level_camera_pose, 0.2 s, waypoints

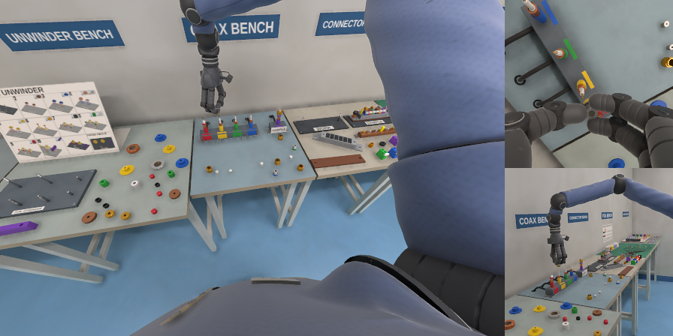R -162 412 682, -4 100 -8, -38 -9 -92, 0, tips 0 -14 158, 15 9 160, -15 9 160. Base. Camera 566, 0 77 64, 100 0 0
R460603421496600492462491408000t500500500i500500500m500500500 B500500500

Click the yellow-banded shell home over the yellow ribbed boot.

R461604422496600492462491408000t500504498i500497498m500498498
